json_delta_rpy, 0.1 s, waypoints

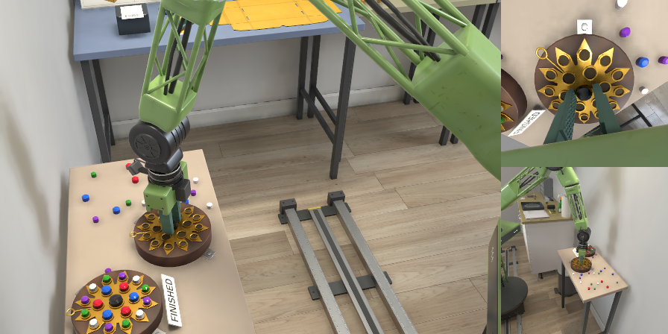R 799 -17 35, 0 0 -100, 6 -100 0, 29. Camera 370 680 839, 27 -73 -63, -94 -34 0

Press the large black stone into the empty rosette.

{"arm": {"position": {"x": 0.2, "y": -0.3, "z": 0.0}, "rotation": {"roll": -0.1, "pitch": 0.0, "yaw": 0.5}, "grip": 0.26}}
